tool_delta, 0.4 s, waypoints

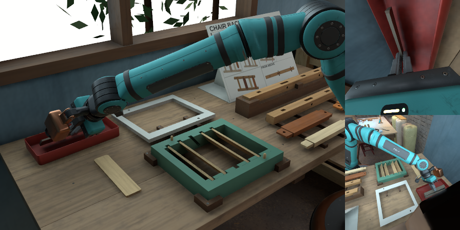R -312 534 934, -62 69 38, 44 71 -55, 6. Camera 575, -1 46 89, 100 2 0

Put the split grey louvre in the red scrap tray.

R501505504500500500520
